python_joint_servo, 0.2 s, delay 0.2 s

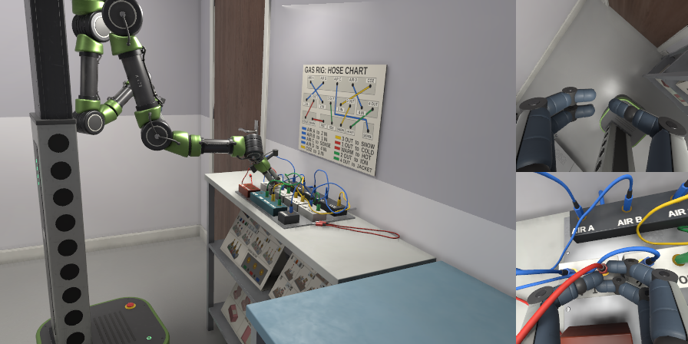R joints 17 8 80 53 -66 58, 642 -289 896, 61 -6 -79, -18 -98 -6, 0, tips 0 -7 127, 12 13 132, -12 -2 126. L joints 26 -14 140 27 -110 100, 358 341 1058, 11 33 -94, 48 -84 -24, 16, tips 0 17 130, 12 -16 131, -12 -16 130. Torso joints 743. Base. Camera -283 -1559 1334, 54 81 -24, 84 -54 3
right.servo_j([0.292, 0.141, 1.392, 0.924, -1.145, 1.006])
right.gripper.move(0.000)
right.move_thumb(0.000, -0.007, 0.127)
right.move_index(0.012, 0.013, 0.132)
right.move_middle(-0.012, -0.002, 0.126)
left.servo_j([0.451, -0.246, 2.451, 0.475, -1.912, 1.749])
left.gripper.move(0.016)
left.move_thumb(0.000, 0.017, 0.130)
left.move_index(0.012, -0.016, 0.131)
left.move_middle(-0.012, -0.016, 0.130)
torso.move(0.743)
base.move(0.000, 0.000, 0.000)

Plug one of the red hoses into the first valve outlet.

right.servo_j([0.287, 0.151, 1.366, 0.925, -1.138, 1.004])
right.move_thumb(0.000, 0.011, 0.111)
right.move_index(0.012, -0.010, 0.118)
right.move_middle(-0.012, -0.009, 0.120)
left.servo_j([0.448, -0.243, 2.449, 0.473, -1.912, 1.752])
left.move_thumb(0.000, 0.018, 0.130)
left.move_middle(-0.012, -0.015, 0.131)
